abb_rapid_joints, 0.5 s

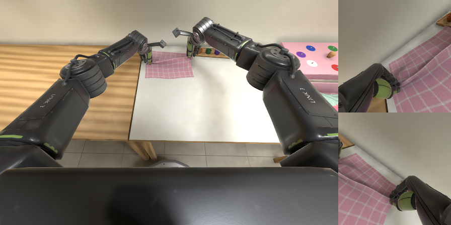R joints 77 12 -87 43 59 -50 43, 711 -111 65, -1 4 -100, 100 -2 -1, 0, tips 15 41 125, 22 52 126, 5 49 125, -13 47 122, -28 49 109. L joints 72 6 -83 30 56 -44 36, 717 110 15, 0 -2 -100, -100 0 0, 0, tips 15 -39 125, 21 -51 126, 5 -49 125, -13 -47 122, -28 -49 109. Torso joints 399. Base. Head 0 62. Camera 89 0 568, 47 0 -88, 0 -100 0
T_ROB_R: MoveAbsJ [77.4,11.9,-86.8,42.9,58.8,-50.4,42.7], vmax, fine, tool0;
T_ROB_R: g_MoveTo 0.0;
T_ROB_R: Set_thumb [15.0,41.3,124.8];
T_ROB_R: Set_index [21.9,52.4,126.2];
T_ROB_R: Set_middle [4.6,49.5,125.3];
T_ROB_R: Set_ring [-12.8,46.6,121.9];
T_ROB_R: Set_little [-28.0,48.8,109.5];
T_ROB_L: MoveAbsJ [72.1,5.7,-83.1,30.3,56.3,-44.2,35.6], vmax, fine, tool0;
T_ROB_L: g_MoveTo 0.0;
T_ROB_L: Set_thumb [15.2,-39.3,125.3];
T_ROB_L: Set_index [20.7,-51.4,126.0];
T_ROB_L: Set_middle [4.5,-49.2,125.5];
T_ROB_L: Set_ring [-12.8,-47.0,121.9];
T_ROB_L: Set_little [-27.8,-48.9,109.2];
Set_torso [398.8];
Set_base [0.0,0.0,0.0];
Set_head [-0.1,61.9];

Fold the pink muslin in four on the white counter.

T_ROB_R: MoveAbsJ [77.5,11.9,-86.8,42.9,58.8,-50.5,42.7], vmax, fine, tool0;
T_ROB_R: g_MoveTo 0.5;
T_ROB_R: Set_thumb [16.5,61.2,116.7];
T_ROB_R: Set_index [20.3,41.3,122.0];
T_ROB_R: Set_middle [4.4,44.9,123.3];
T_ROB_R: Set_ring [-12.8,47.0,121.6];
T_ROB_R: Set_little [-28.0,49.2,109.1];
T_ROB_L: MoveAbsJ [72.2,6.8,-83.2,32.3,55.8,-45.0,36.6], vmax, fine, tool0;
T_ROB_L: Set_thumb [17.0,-60.8,117.1];
T_ROB_L: Set_index [19.5,-40.0,121.8];
T_ROB_L: Set_middle [4.8,-44.4,123.1];
T_ROB_L: Set_ring [-12.7,-47.7,121.9];
T_ROB_L: Set_little [-27.8,-49.4,109.2];
Set_base [0.0,0.1,0.0];
